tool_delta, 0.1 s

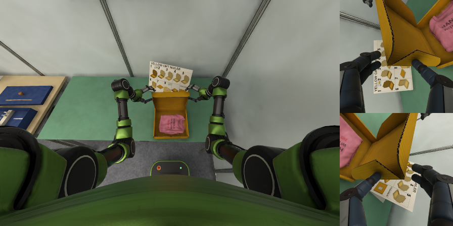R 140 666 513, -78 49 40, -31 -85 43, 61, tips 0 -40 145, 12 38 146, -12 38 146. L -131 665 504, 75 49 45, -28 85 -45, 62, tips 0 40 145, 12 -39 147, -12 -39 147. Base. Head 0 62. Camera 993, 0 88 47, 100 0 0

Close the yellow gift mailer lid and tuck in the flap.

R502500504500501501499t500501500i500500500m500500500 L501501504500501499498t500500500i500501500m500501500 B500500500
